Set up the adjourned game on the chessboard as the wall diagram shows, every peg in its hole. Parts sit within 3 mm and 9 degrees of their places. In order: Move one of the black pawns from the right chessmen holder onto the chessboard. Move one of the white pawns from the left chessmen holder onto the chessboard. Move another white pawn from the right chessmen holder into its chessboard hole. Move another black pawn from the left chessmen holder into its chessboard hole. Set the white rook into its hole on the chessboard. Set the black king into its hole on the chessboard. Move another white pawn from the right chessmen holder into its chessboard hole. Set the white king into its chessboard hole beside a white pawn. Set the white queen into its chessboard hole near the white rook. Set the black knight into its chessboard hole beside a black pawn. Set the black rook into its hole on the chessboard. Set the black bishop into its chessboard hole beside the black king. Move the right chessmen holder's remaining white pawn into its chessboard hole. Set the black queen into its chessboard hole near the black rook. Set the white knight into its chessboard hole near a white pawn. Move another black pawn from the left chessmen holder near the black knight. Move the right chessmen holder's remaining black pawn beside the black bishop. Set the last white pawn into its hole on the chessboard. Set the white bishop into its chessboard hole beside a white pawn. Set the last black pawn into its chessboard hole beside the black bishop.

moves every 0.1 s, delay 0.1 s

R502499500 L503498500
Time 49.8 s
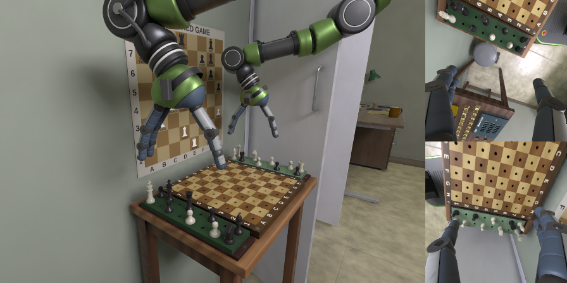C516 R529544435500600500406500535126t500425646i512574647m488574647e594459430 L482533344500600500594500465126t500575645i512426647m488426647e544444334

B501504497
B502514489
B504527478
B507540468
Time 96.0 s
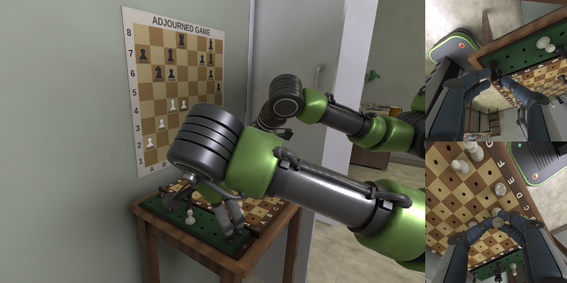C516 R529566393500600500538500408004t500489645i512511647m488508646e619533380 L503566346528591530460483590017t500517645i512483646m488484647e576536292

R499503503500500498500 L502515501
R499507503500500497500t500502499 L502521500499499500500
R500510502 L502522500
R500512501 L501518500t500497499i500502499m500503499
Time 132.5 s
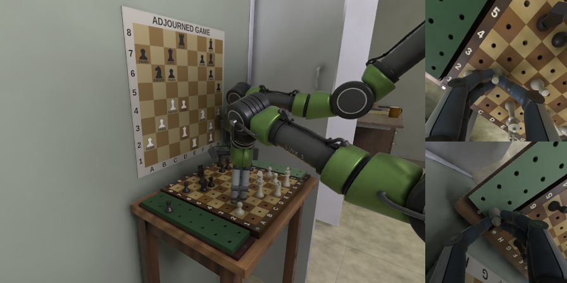C516 R516574467506599491538489408012t500486645i512515646m488515646e594515412 L512576385493600494504506600004t500510645i512487647m488492646e570535305

R500501501i500496500m500496500 L501506498t500503500i500500499m500498500
Rt500502499i500499499m500498499 L501501496t500505500i500499499m500496500
R500495500t500501500i500498500m500498500 L501496496t500507501i500498500m500495500
R500488499t500503499 L501490496t500508501i500497500m500494500
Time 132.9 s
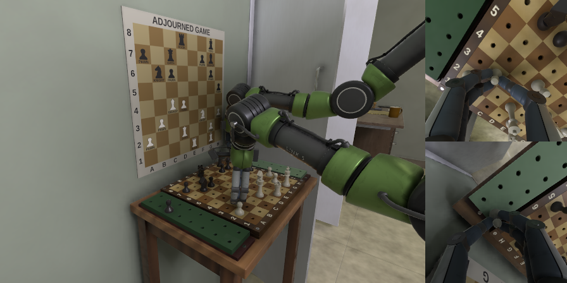C516 R516574467506599491538489408006t500489645i512512646m488511646e594515412 L513576385493600494504507600007t500512644i512486646m488489646e570535305

R500481494500501500500t500506498i500497499m500496499 L500479498t500507502
R500477487t500508497i500495498m500494498 L498470498i500499500
R498476474m500496498 L491464497499502500500t500501501m500498501
R495477461500501500500t500504498 L483464495499504499500t500499500
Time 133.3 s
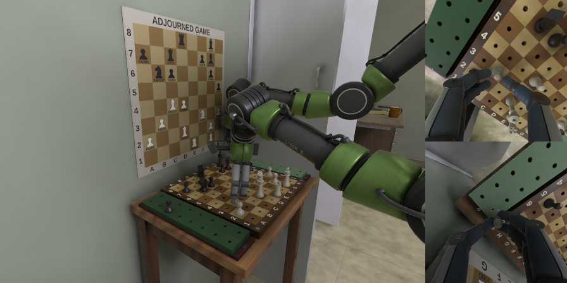C516 R516569465506599491537489408000t500492644i512511646m488507645e594515411 L512570384494600494504507600018t500519646i512483646m488484646e570535306

R492479447500502500500t500502499i500496499 L472469494499507499500
R490482436t500501500m500501501 L465476492499509499500
R489485429500503500500 L460483491499510499500
R489488425 L457489490498510499500
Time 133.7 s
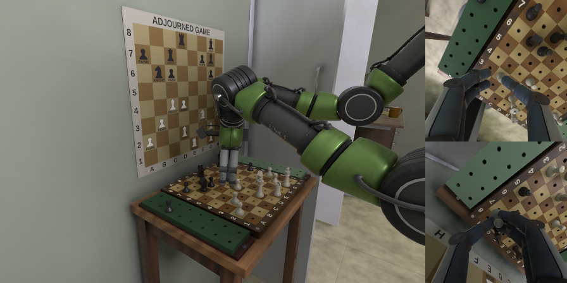C516 R514563450505599491536489407000t500492644i512511646m488506645e595518405 L504562382494600493511508599018t500518646i512483647m488483647e564533310

R490491425500503500500i500497499m500501500 L456494490498510499500
R490495424499503500500t500501500m500501501 L456498490498510500500
R490499424499503500500t500500501i500498500m500502501 L456502490499511500500
R490503425499503500500i500499500 L456505490499511500500
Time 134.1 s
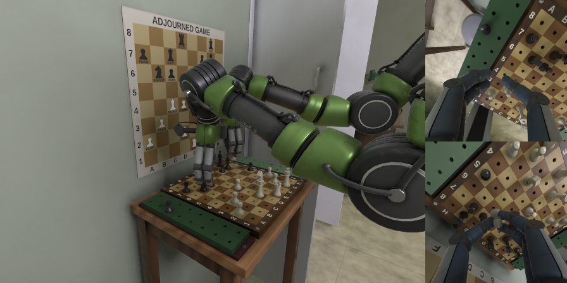C516 R511561427505599491533490406001t500491645i512511646m488508646e596521395 L491560379494599492522509597018t500518646i512483647m488483647e555530314

R490509429m500502500 L457509490499510499500
R491514435500502500500t500500499 L458512490499510499500
R493520448500502500500 L464515491499509499500
R495523461 L470517493499508500500
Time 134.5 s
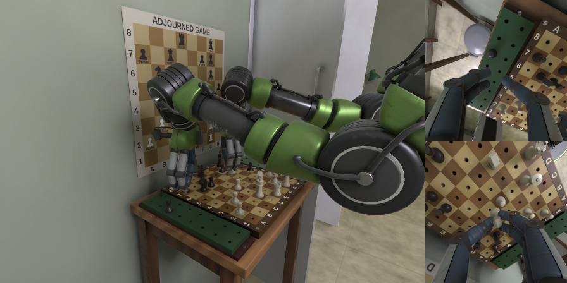C516 R508563405505599490531489405003t500490645i512512647m488509646e596522387 L477563375495599491533510594018t500518646i512483647m488483647e546525316

R498521476 L480516496
R499517487 L488513498
Rt500502500i500497499m500499500 L495508499
R501505498m500498500
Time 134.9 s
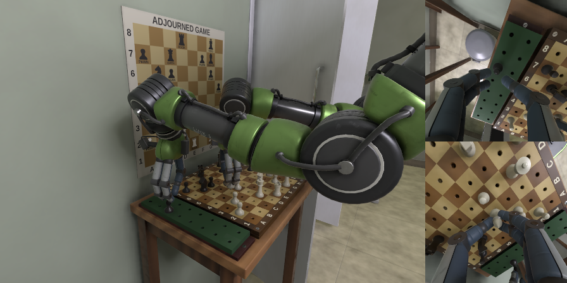C516 R507570397505599490529489405004t500490645i512511647m488510646e596522383 L470568374494599491538511592018t500518646i512483647m488483647e540522317

hold
hold
Ri500498499
Rm500501500
Rt500501500 L501500500
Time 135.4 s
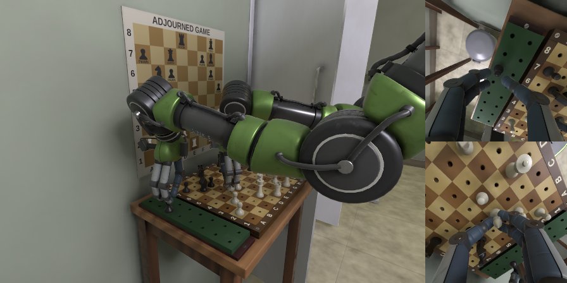C516 R507571397505599490529489405002t500490645i512511647m488508646e596522383 L470569373494599491538511592018t500518646i512483647m488483647e540522317

R502501501501500500500i500499500 L502504500
R503504501502500501500 L502510500500501500500
R503508501 L502514500
R502511501t500500499 L502515500m500501500
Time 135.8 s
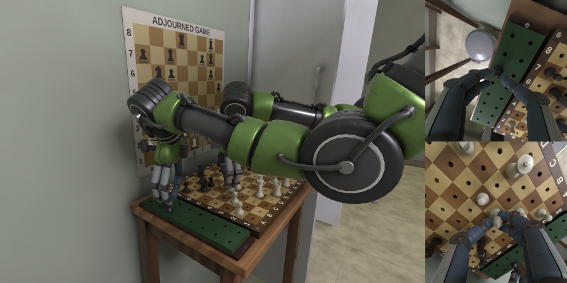C516 R507572397505600491529490405003t500490646i512512647m488509646e596522383 L470570374494599491538511592018t500518646i512483647m488483647e540522317

R502515500 L502513500t500496499i500503499m500503499
R502518500i500499500 L501509500t500496500i500503500m500504500
R502517500t500500501 L501505501t500495500i500505500m500505500
Rt500499501i500501500m500501500 L502502502t500496500m500505500
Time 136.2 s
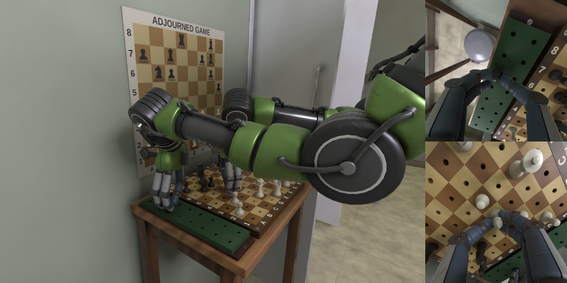C516 R508575397504600492530491405004t500490645i512513647m488509646e597523382 L470574374494599491539511592012t500515645i512486646m488486647e540522317

R502505499t500498501i500501499m500503500 Lt500499500i500501500m500501500
R503500498t500496501i500502500m500504500 L501499501t500495499i500503499m500504499
R503495498t500494501i500503500m500505500 L500494501t500499500i500501500m500501500
R503489498t500490501i500505500m500505500 L500488500t500496499i500503499m500504499
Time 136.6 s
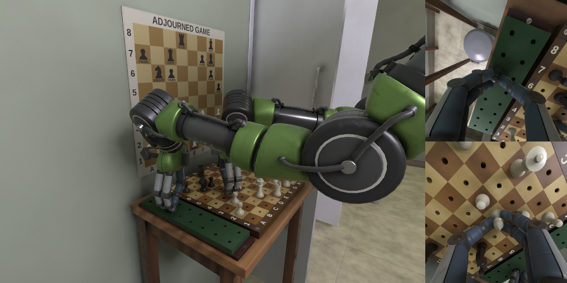C516 R507576397504600492530491405006t500490645i512515647m488511646e597523383 L471575374494599491539511592006t500512645i512488646m488489647e540522317

R502478499t500491501 L502480501t500501500i500501500m500499500
R502468500t500494500i500500499m500503501 L505474503m500499500
R505458503t500499500i500499500 L513472513t500502501i500501501
R510453508501500500500t500502499i500498500 L522473525t500501501
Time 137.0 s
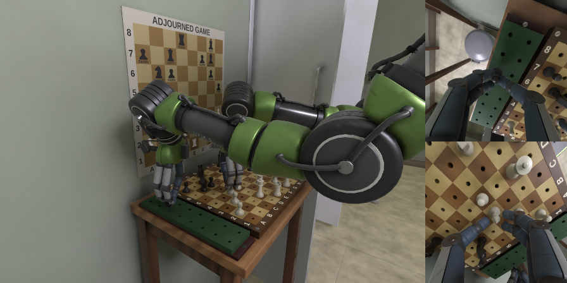C516 R508570397504600492530491405020t500480646i512519646m488516646e597523382 L471569374494599491539511592005t500511645i512489646m488490646e540522317

R520456519 L533477539t500498500i500501500m500501500
R531464529502500501500 L541481548t500494498i500504498m500505499
R540474538 L546485554m500504499
R545480541502500501500t500496500i500504500m500505500 L548488557t500497499i500503499
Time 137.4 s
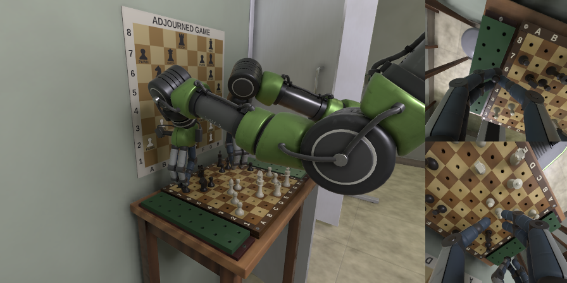C516 R512558401504600493530492405018t500482645i512517647m488517647e599524384 L478563384494599491539511592003t500510645i512490647m488491646e542522321

R547484543t500489500i500511500m500511500 L549491558t500499499i500502499
R547486543502500500500 L550495557t500499500m500499501
R547488544502500501500 L550498557t500501500i500502500
R547489544503500501500 L549500557i500501500
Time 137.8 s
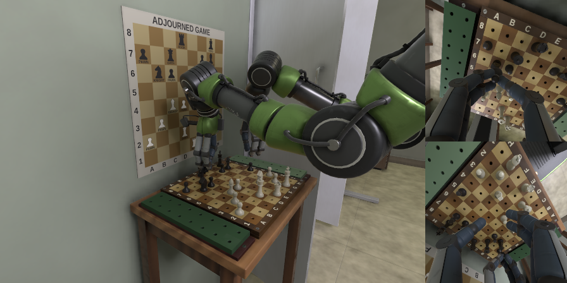C516 R525552414502600494530494405034t500474645i512525647m488525647e608528387 L492560402494599490539511592001t500510645i512490646m488493646e546521329

R547491544 L549503557m500499500
R547492543503500500500 L548507557
R546493542 L546512553
R543493539503500501500 L542517548
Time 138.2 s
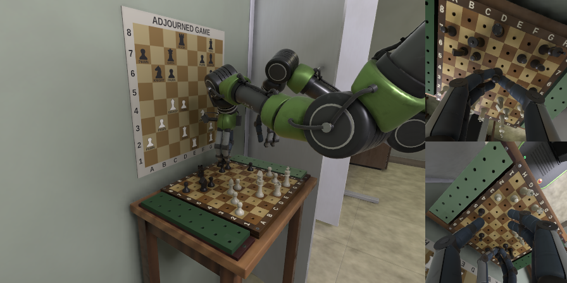C516 R540549430501600497530497405040t500471645i512528647m488528647e617532390 L508561422494599490539511592003t500511645i512490647m488492646e550517338

R537494534 L534521538
R531495528 L525522528
R522496520 L516521517
R515498513 L508516509
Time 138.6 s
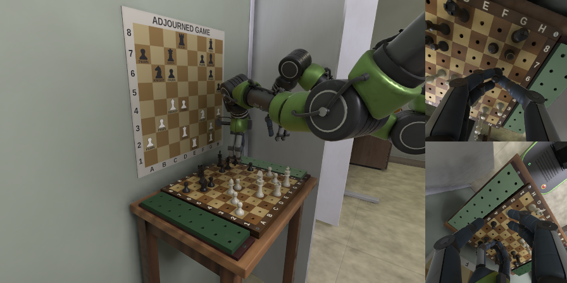C516 R551548441500600499530499405040t500471645i512528647m488528647e624533392 L518568435494599490539512592003t500511645i512490647m488492646e553513346

R509498507501500500500 L504511503
hold
R502499500
hold
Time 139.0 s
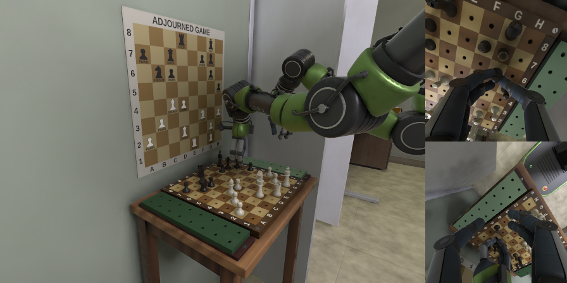C516 R554547444500600499530499405040t500471645i512528647m488528647e626534392 L519571436494599490539511592003t500511645i512490647m488492646e554512348

hold
hold
L500499499
hold
R499499498
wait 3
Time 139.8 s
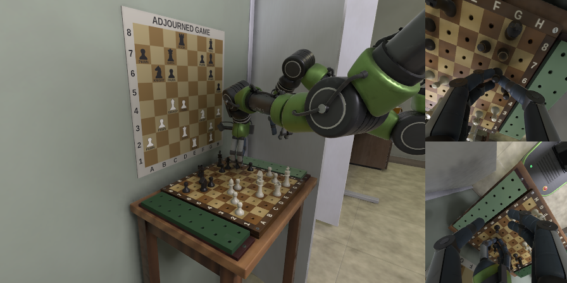C516 R554547444500600500530500405040t500471645i512528647m488528647e626534392 L519571436494599491539511592003t500511645i512490647m488492646e554512348

hold
L500501498502499501500
L499504497503499501500
L499508496503499501500
L499511497
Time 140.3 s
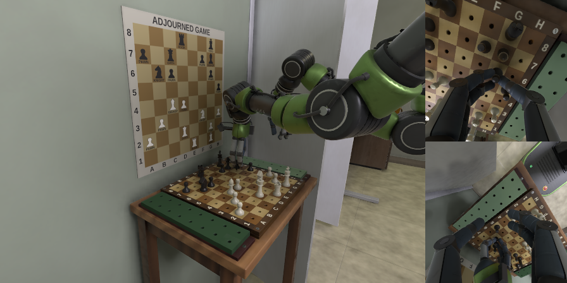C516 R554547444500600500530500405040t500471645i512528647m488528647e626534392 L519572436493599492538510592003t500511645i512490647m488492646e554513347

L500514498
L500516499
L501515499i500501500
L501511498t500501500i500501500m500499500
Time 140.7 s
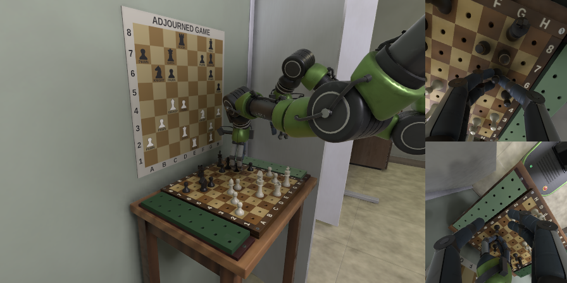C516 R554547444500600500530500405040t500471645i512528647m488528647e626534392 L518575436493600494538509592004t500511645i512488647m488492646e555513346

L500506497500500500500t500503500i500500499m500497500
L500501496t500505501i500499499m500496500
L500495496t500507501i500497499m500495500
L500488496t500508502i500496500m500494500
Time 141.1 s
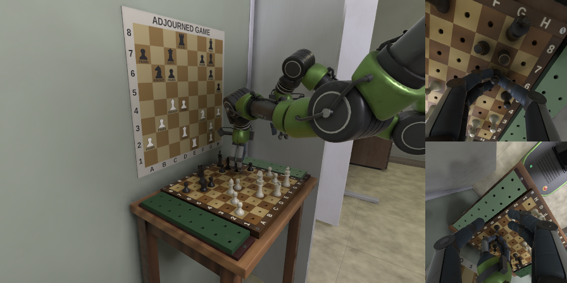C516 R554547444500600500530500405040t500471645i512528647m488528647e626534392 L519576436493600494538508592007t500512644i512486647m488489646e555513346

L500476497t500508502
L498465495t500504501
L489461484t500500501
L477463470501500499500t500498500i500501500
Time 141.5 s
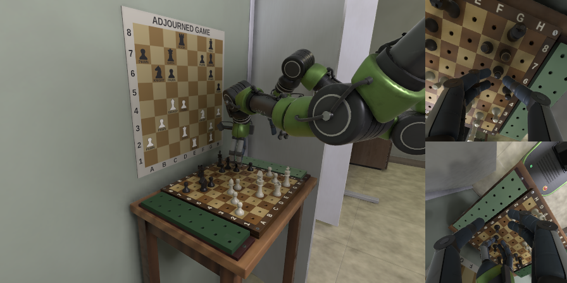C516 R554547444500600500530500405040t500471645i512528647m488528647e626534392 L518571435493600494538508592019t500520646i512483647m488484646e555514345

L465470456
L457476447502500498500
L454482442
L453485440502500498500t500504500i500496500m500496501
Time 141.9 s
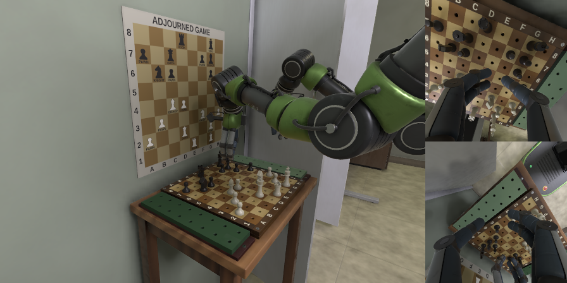C516 R554547444500600500530500405040t500471645i512528647m488528647e626534392 L510561425494600495538507592017t500518646i512484647m488484646e552518339

L453487440501500498500t500511500i500488500m500488501
L452489439501500497500m500489500
L452490440
L452492440501500498500
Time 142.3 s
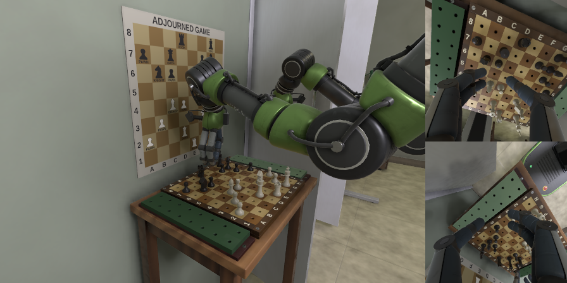C516 R554547444500600500530500405040t500471645i512528647m488528647e626534392 L494556404496600498538504592036t500527646i512474647m488474647e548521329

L454493442501500498500
L457494446502500498500
L464495453
L470496462501500499500
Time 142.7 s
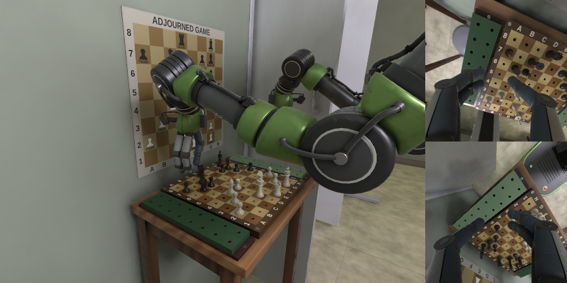C516 R554547444500600500530500405040t500471645i512528647m488528647e626534392 L481555386499600499538501593040t500529646i512472647m488472646e542522322

L479497472
L486498481
L493498489
L497499494500500500500
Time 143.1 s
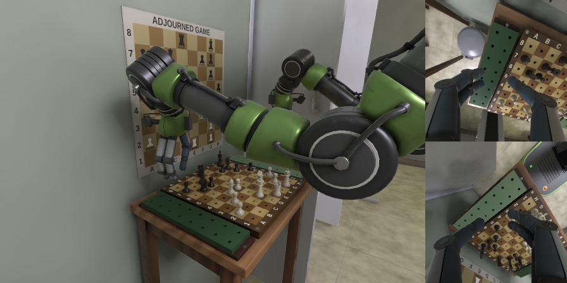C516 R554547444500600500530500405040t500471645i512528647m488528647e626534392 L474554378500600500538500592040t500529646i512472647m488472646e539521318

hold
L500499499
hold
hold
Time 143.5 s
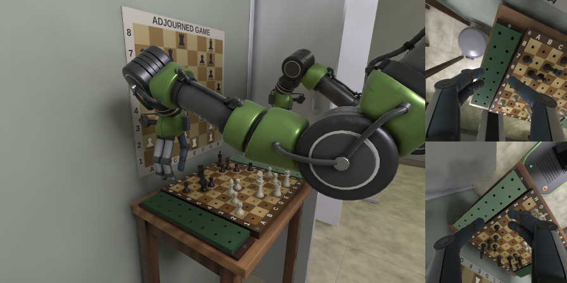C516 R554547444500600500530500405040t500471645i512528647m488528647e626534392 L473554377500600500538500592040t500529646i512472647m488472646e538521317

hold
hold
hold
hold
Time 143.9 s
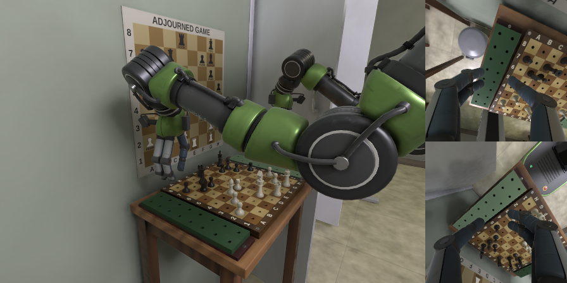C516 R554547444500600500530500405040t500471645i512528647m488528647e626534392 L473554377500600500538500592040t500529646i512472647m488472646e538521317

hold
hold
hold
hold
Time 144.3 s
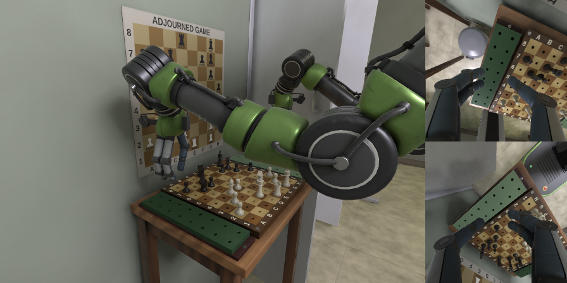C516 R554547444500600500530500405040t500471645i512528647m488528647e626534392 L473554377500600500538500592040t500529646i512472647m488472646e538521317

done
